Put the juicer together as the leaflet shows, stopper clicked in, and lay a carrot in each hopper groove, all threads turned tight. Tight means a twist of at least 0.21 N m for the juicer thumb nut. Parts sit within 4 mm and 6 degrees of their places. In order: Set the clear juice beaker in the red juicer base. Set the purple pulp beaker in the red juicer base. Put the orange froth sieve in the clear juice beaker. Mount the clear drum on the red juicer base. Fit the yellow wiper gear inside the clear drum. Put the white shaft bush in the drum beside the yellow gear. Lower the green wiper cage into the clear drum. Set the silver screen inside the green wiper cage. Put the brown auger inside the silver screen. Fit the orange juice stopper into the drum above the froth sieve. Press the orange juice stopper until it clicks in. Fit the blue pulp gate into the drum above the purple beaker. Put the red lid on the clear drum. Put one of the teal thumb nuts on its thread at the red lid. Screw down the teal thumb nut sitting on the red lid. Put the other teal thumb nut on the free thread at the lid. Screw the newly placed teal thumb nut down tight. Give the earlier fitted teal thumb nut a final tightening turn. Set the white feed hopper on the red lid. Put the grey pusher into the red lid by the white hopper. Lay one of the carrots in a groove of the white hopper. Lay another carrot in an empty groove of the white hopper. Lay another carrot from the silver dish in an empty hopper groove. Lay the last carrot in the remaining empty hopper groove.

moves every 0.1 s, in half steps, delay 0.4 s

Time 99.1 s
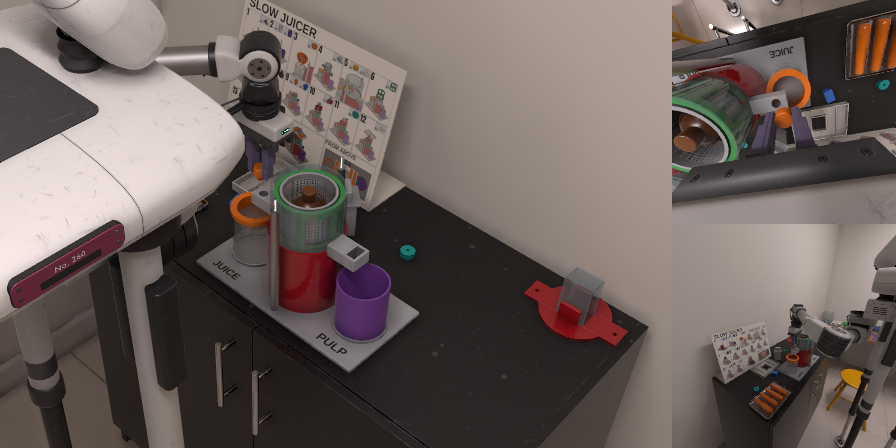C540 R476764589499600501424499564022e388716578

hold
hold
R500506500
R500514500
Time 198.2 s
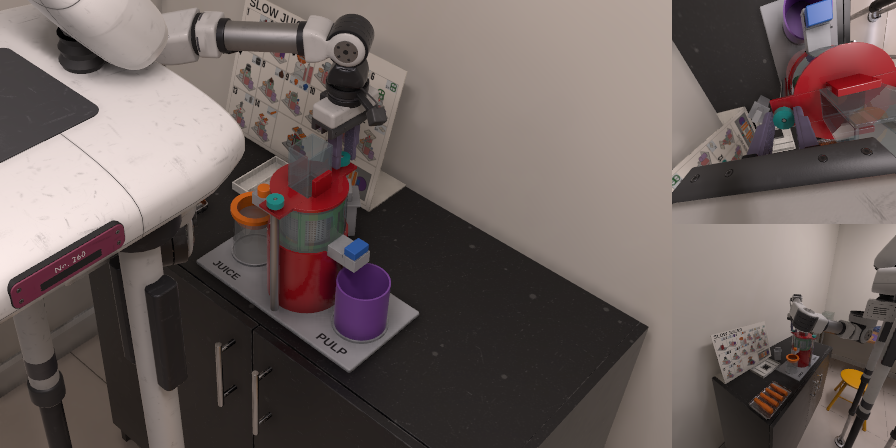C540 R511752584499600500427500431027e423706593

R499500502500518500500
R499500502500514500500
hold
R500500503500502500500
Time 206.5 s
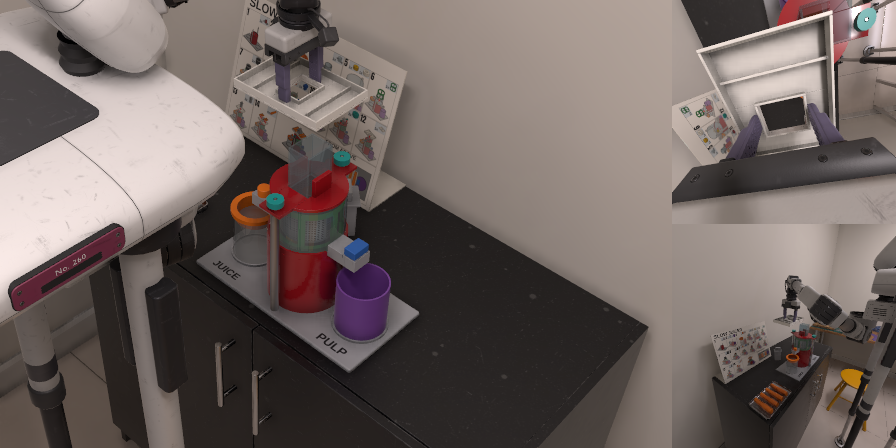C540 R493725594504600501434503425063e405692581

R508530457
R503526484498500499500
hold
hold
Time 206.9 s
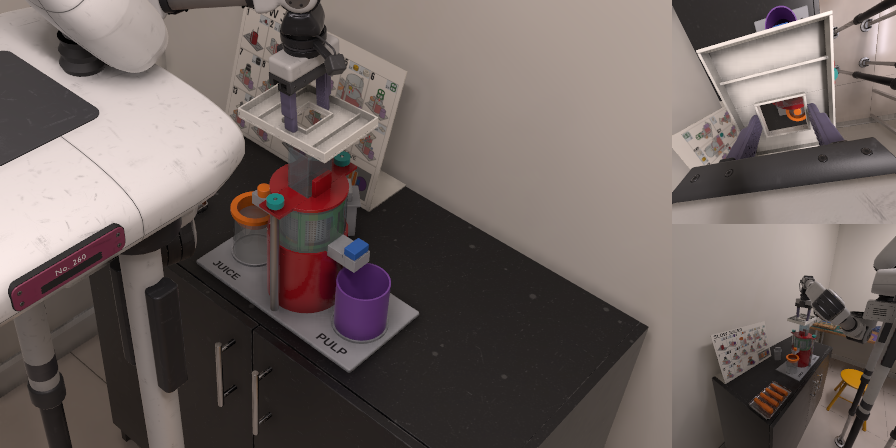C540 R496724575506600501434505425063e405688579

hold
R500506500
R500510500
R500512500
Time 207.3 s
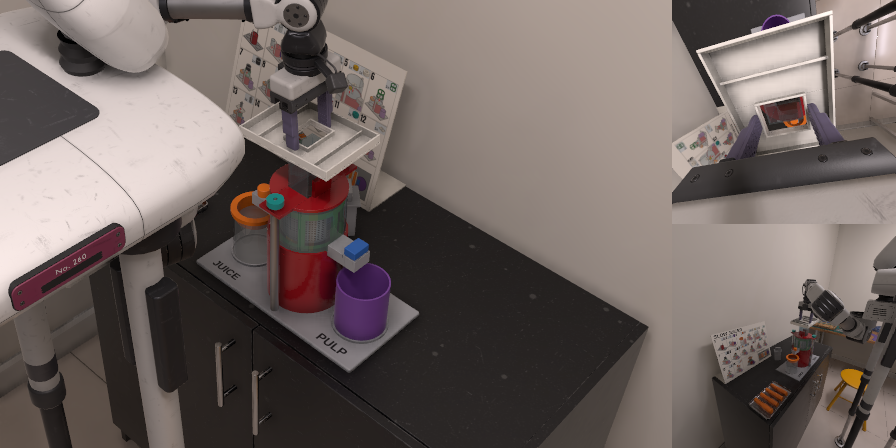C540 R497729569507600500434505425063e405688580

R500512500
R503508500
R504502501
R507500501
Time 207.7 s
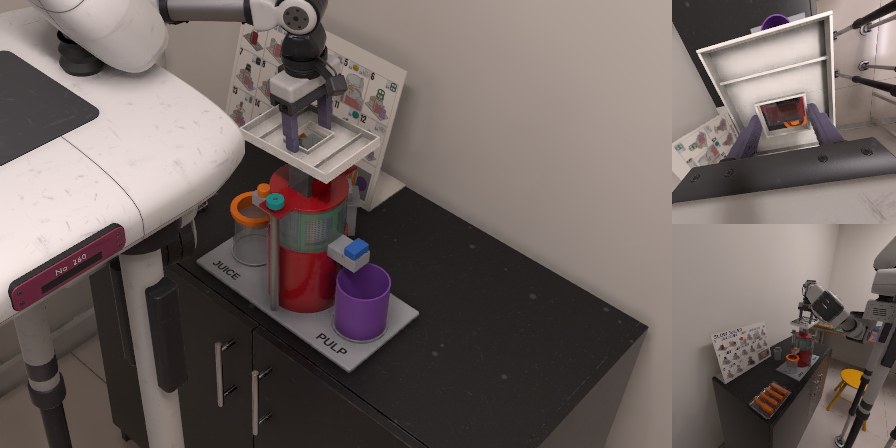C540 R497730569507600500434505425063e405689580

hold
R502502501
R500504500
R500508500500500503500
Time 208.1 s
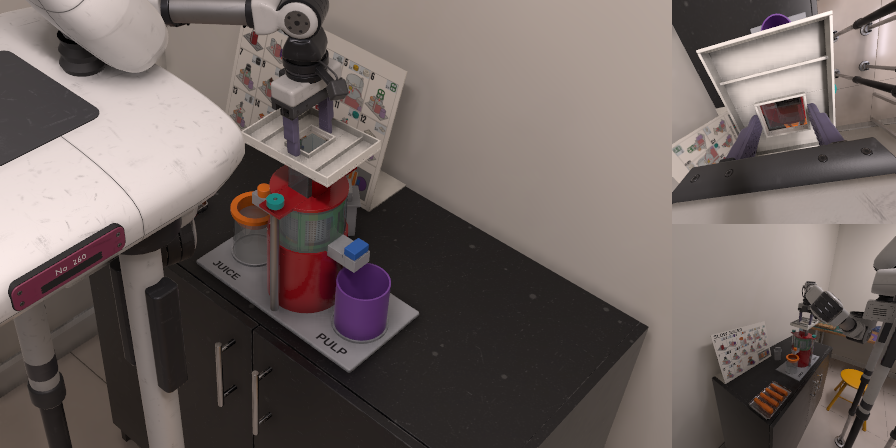C540 R498731569507600500434505425063e405689580

R497512500500500506500
R497516500501500508500
R498520499501500508500
R500530500500500506500
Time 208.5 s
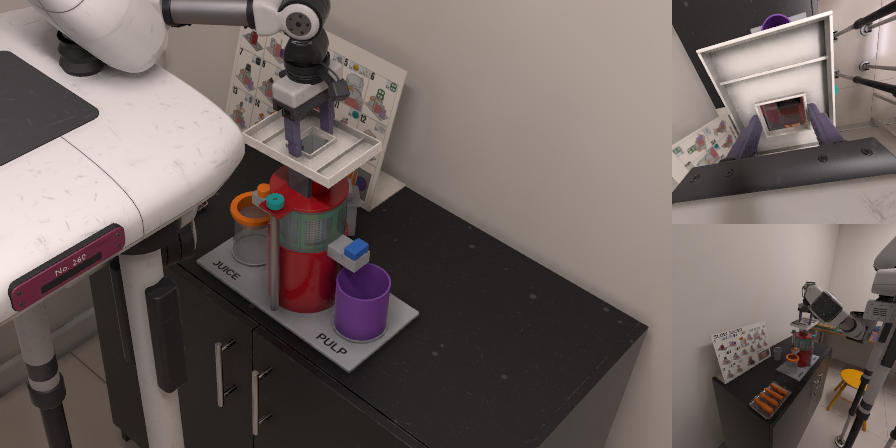C540 R498732569507600500434504425063e406689581

R500538500500500506500e513524522
R500532500e512536526
R500522500e507534519
R500512500
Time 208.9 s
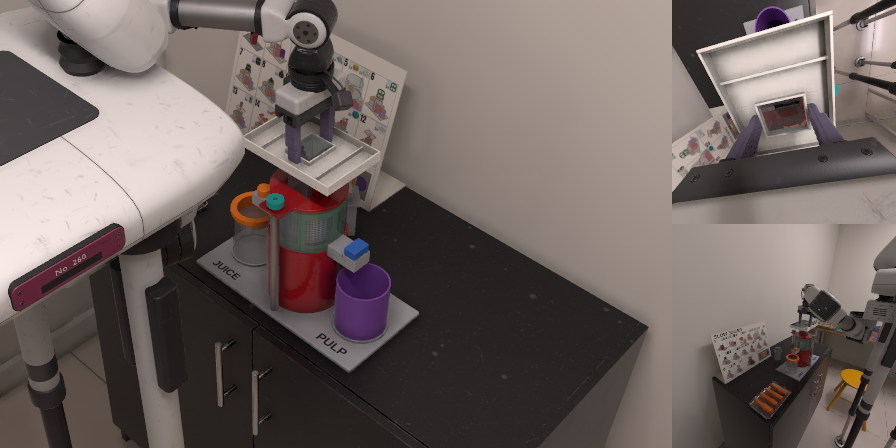C540 R498736569501600500434501425063e408689581

R500506500
hold
hold
hold
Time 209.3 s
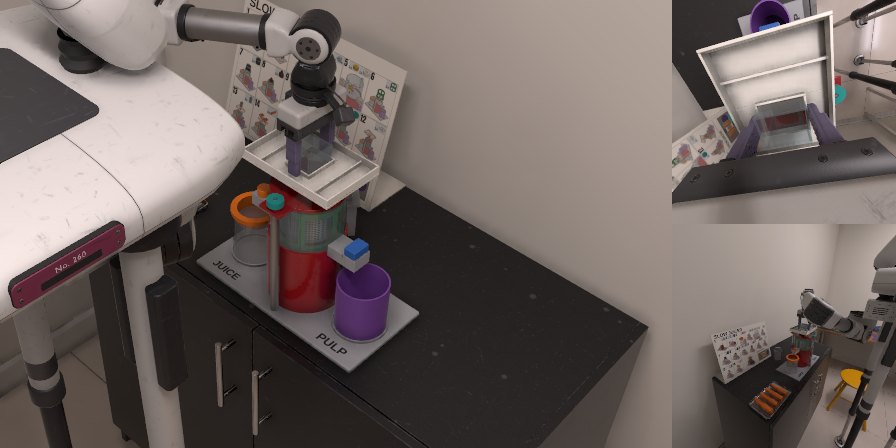C540 R498742569499600500434500425063e410694585

R500500500500500500511
hold
hold
hold
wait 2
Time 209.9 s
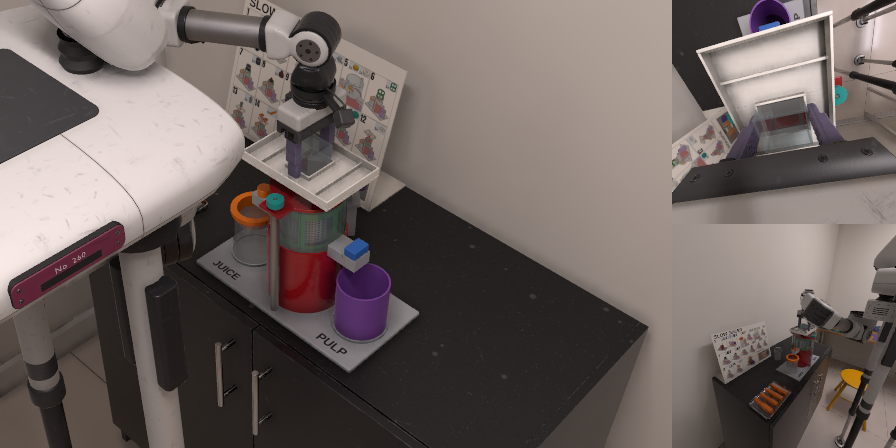C540 R498743569499600501434500425063e410695586

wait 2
R500474500
R500446500500500500490
R503428508500496500500
R509428521500488500500
R521450549500472500500
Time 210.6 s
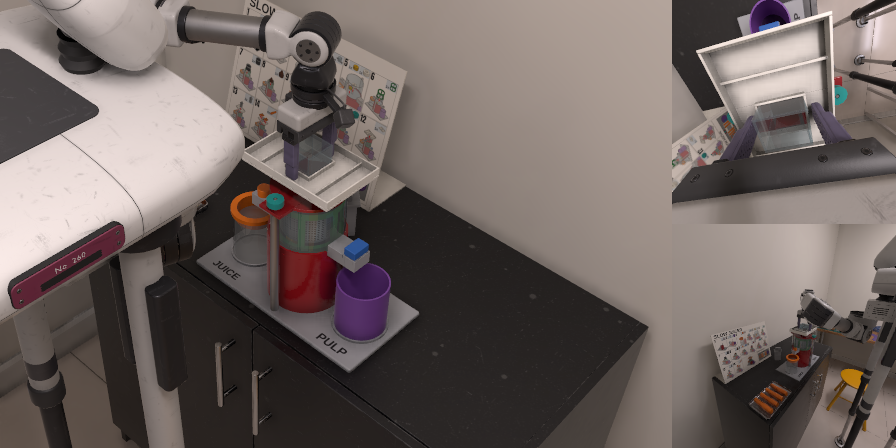C540 R498743569499600501434500425074e410695586

R533478578500458500500
R540500595500450500500
R539514596500450500500
R535536588501452498500e534520521
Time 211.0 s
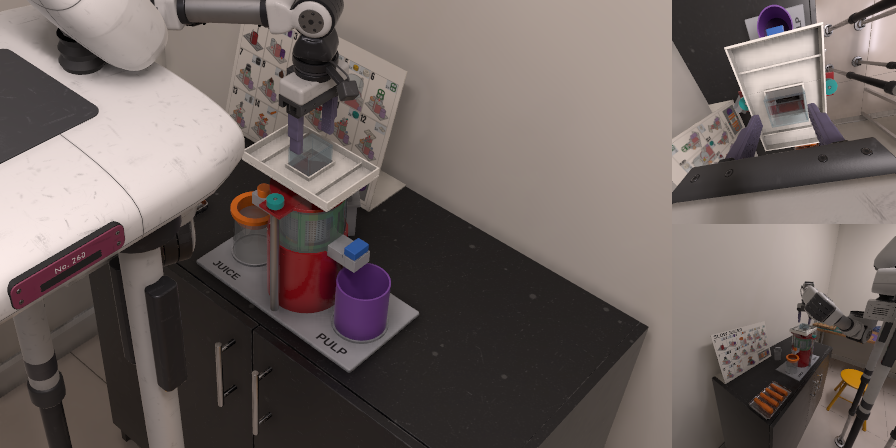C540 R498730571499600501437500423064e412690584

R532558580501458498500e531546532
R526580565501466498500e522550530
R522592551501472498500e517544523
R517598541503476500500
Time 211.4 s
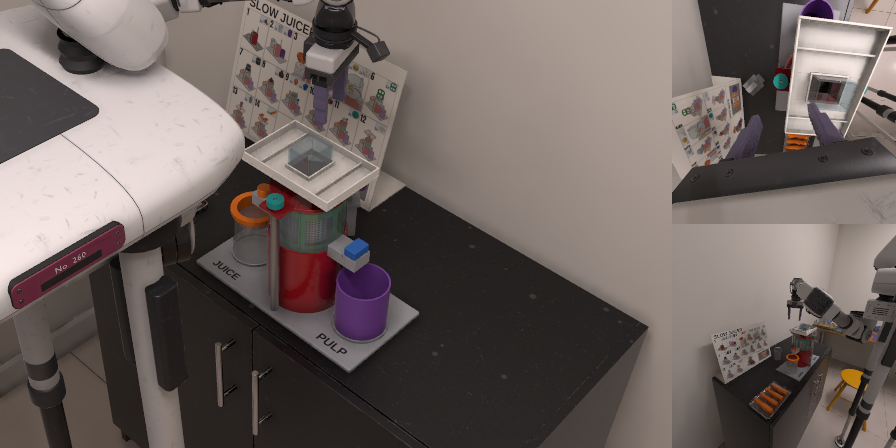C540 R505728587499600500461499408064e418686584

R517600538502480501500
R515600534500482500500
R512602529501486498500
R507602519501490498500
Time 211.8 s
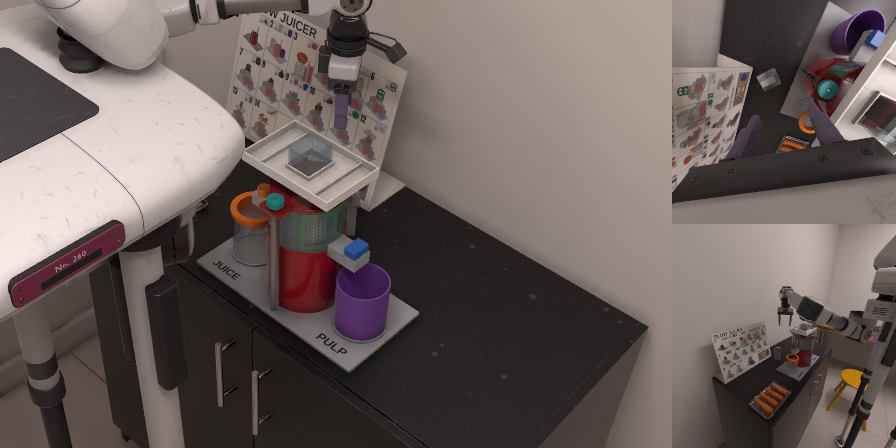C540 R511743603499600500491500400064e423695590

R505596512501494498500
R503580508500496500500
R502558504500498500500
R500530500
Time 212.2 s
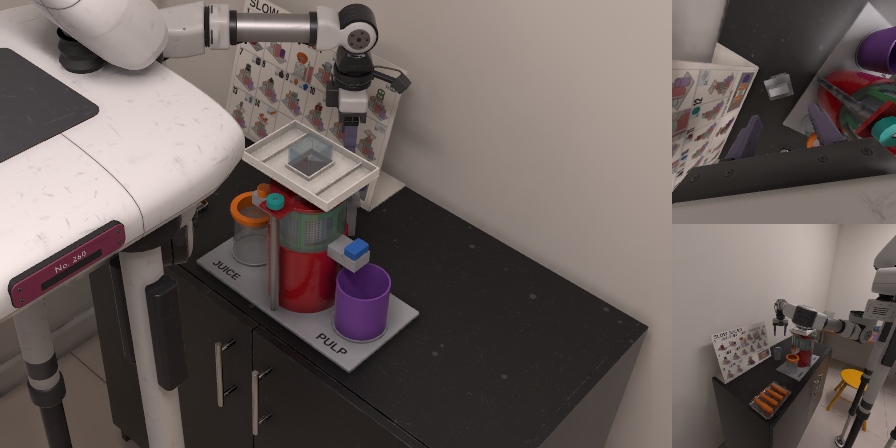C540 R514764610499600500505500400064e426705594

hold
R500500500
hold
R500504500
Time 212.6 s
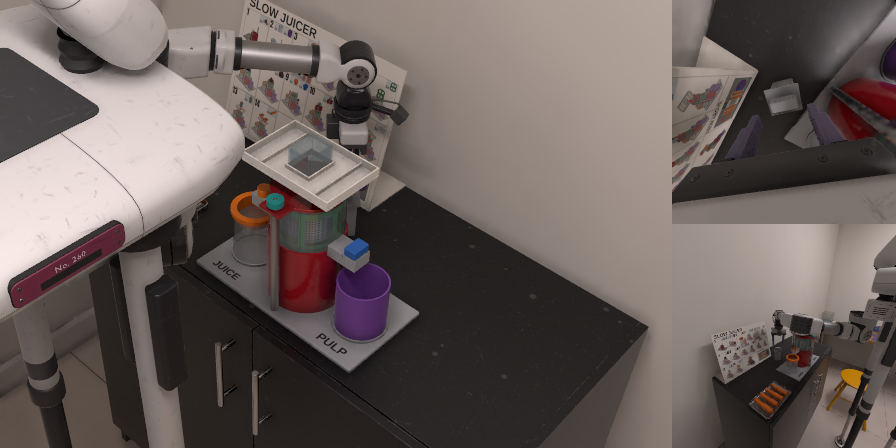C540 R515782612498600500508500400064e428713596

R500520500
R500538500
R502546501
R502540501
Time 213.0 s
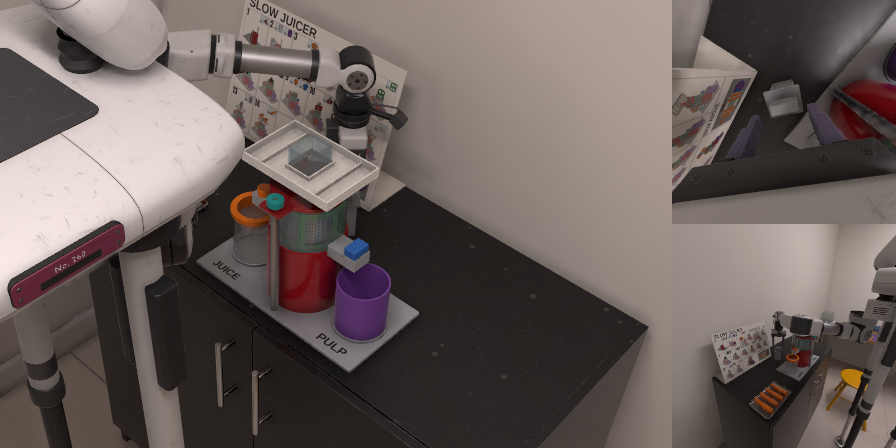C540 R515783612499600500508500400064e427713596

R500524500
hold
hold
R500500500500500500472
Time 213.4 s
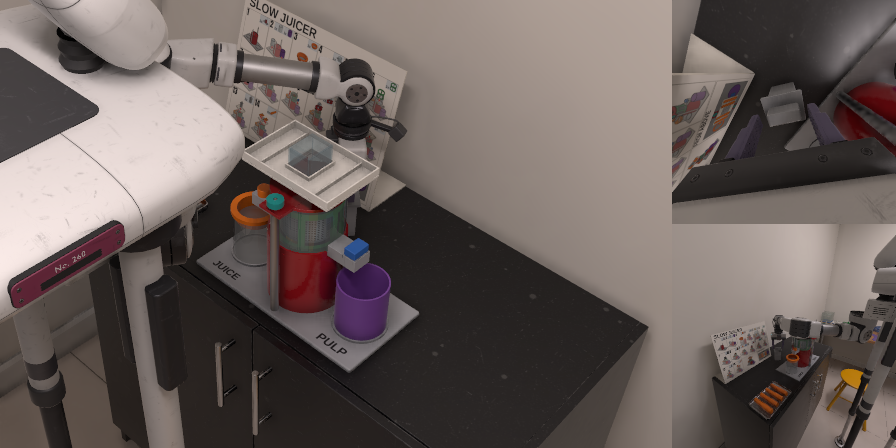C540 R515790612499600500508500400064e428717596

hold
hold
hold
hold
hold
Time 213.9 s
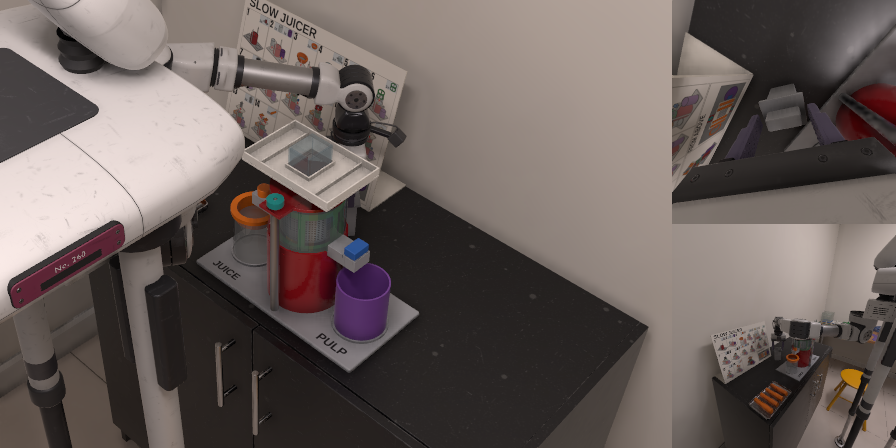C540 R515792612499600500508500400064e428718597

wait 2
R500472500
R500442500
R498416499
R497402495500502500500
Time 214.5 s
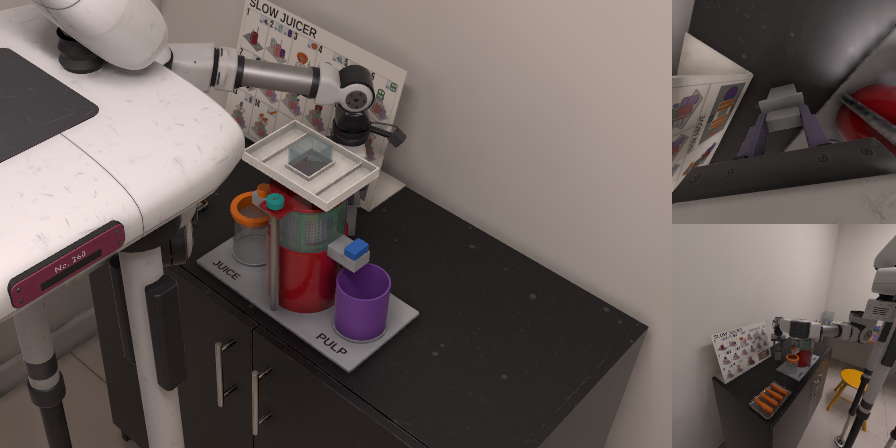C540 R515792612499600500508500400043e428718597

R495394490500504500500
R493392486500508500500
R491394479501512498500
R488396474501514498500
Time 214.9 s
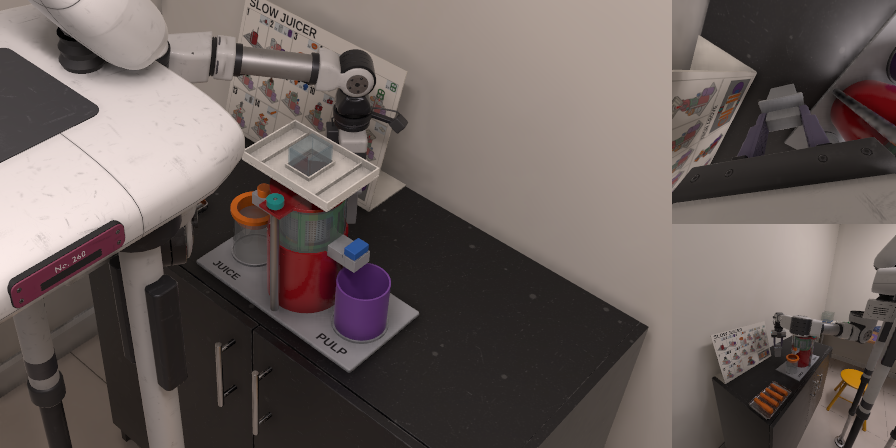C540 R515782612499600500508500400043e427713596

R486398470501516498500
R486400467500518500500
R485400466500518500500
R485400466501518498500
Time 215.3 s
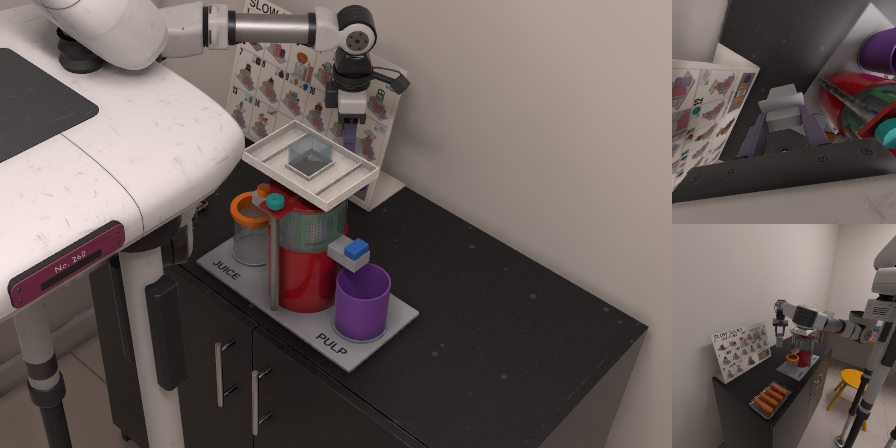C540 R514759609500600501503501400043e425702593

R485398466501518498500
R483400464500520497500
R481404457500524497500
R476412448500528497500
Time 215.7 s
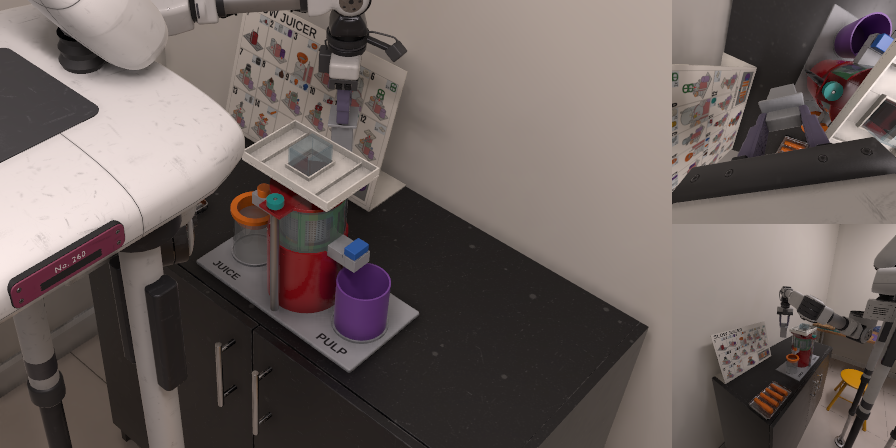C540 R511738603501600502490502401043e422692589

R471428433500536497500
R464446419501542496500
R461466411501546496500
R461484414501546496500
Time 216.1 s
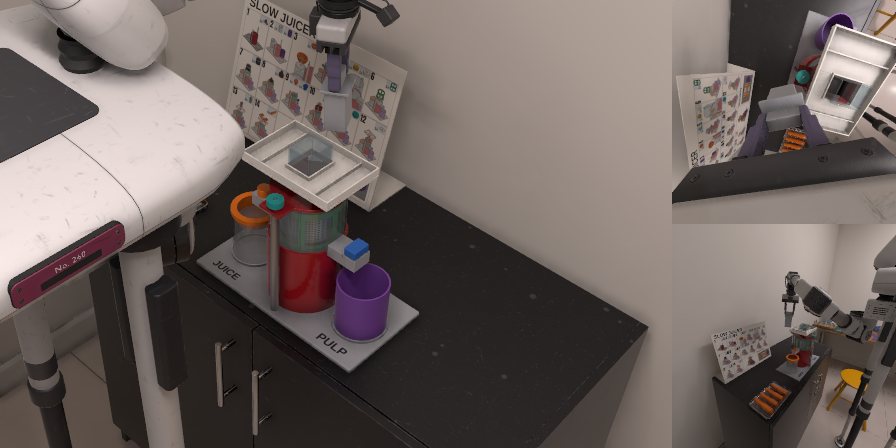C540 R507717595503600502475503403043e419685584

R472510437498534496500
R484528463498520499500
R495526485
R498510496
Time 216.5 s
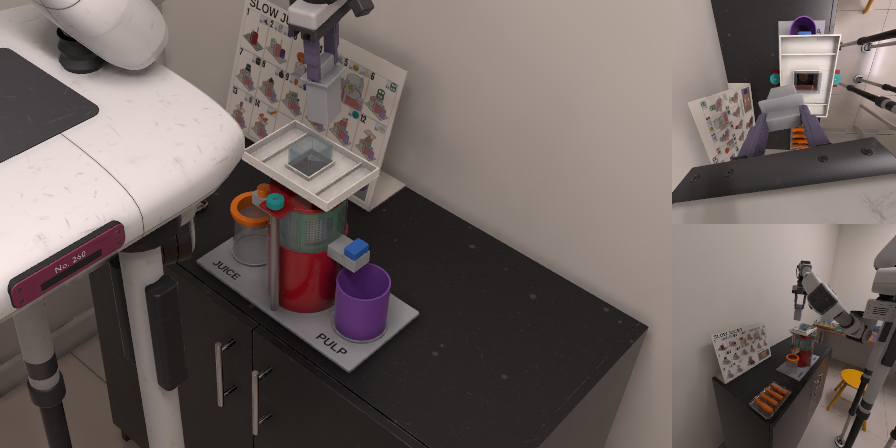C540 R500704578507600502448505415043e414683582

R500502500498500499500
R500500500
hold
R500506500
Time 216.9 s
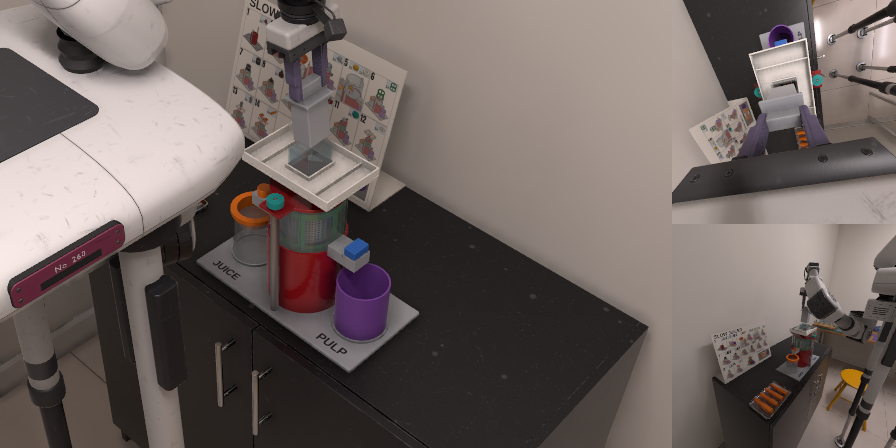C540 R496708569509600500434506425043e411688583

R500512500
R500514500
R500512500
R497506500
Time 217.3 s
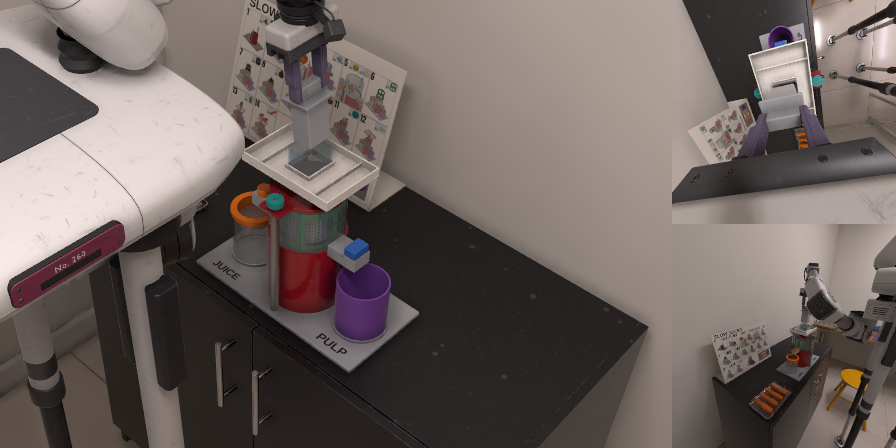C540 R496708569509600500434506425043e410688583

R494502500
hold
R497502500
R498504499502500501500
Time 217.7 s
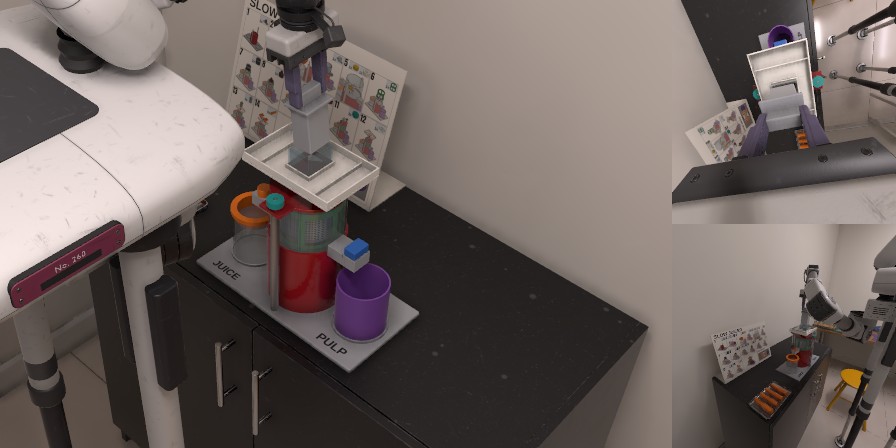C540 R496710569509600500434506425043e410690583

R501504498
R506508500500500506500
R510512501499500510500
R510516501501500511500
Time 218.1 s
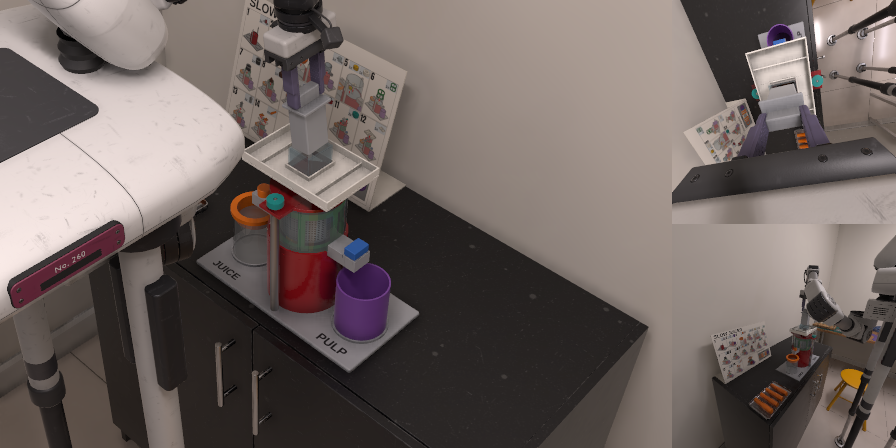C540 R495711569509600500434506425043e409690583

R508520499502500510500
R506528500502500507500
R506536500500500506500
R503546500
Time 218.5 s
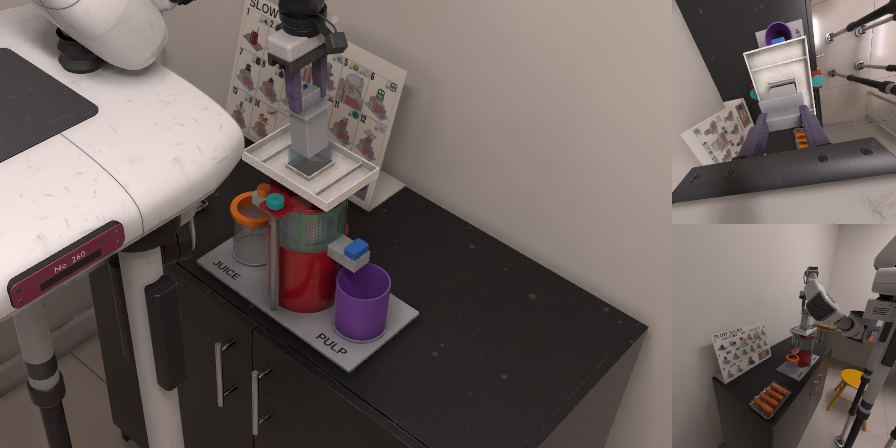C540 R496713569505600500434504425043e411689584

R500550500
R498544499
R500532500
R500522500
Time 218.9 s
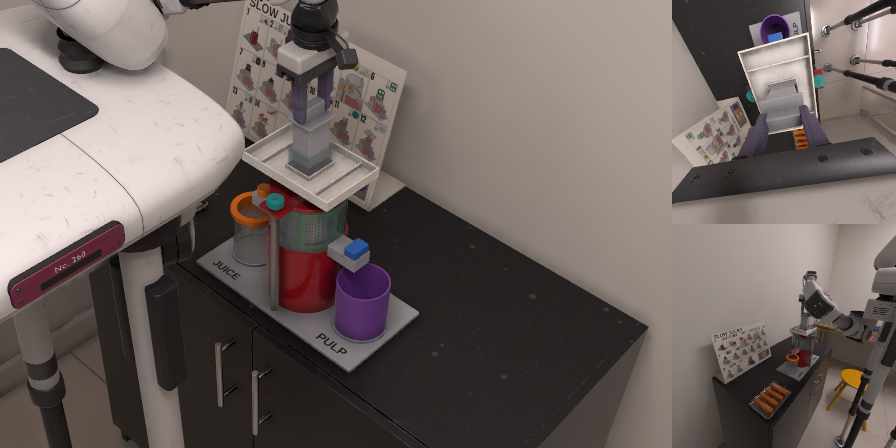C540 R498717569500600501434501425043e414689585

R500516500
R500512500
R500508500
hold
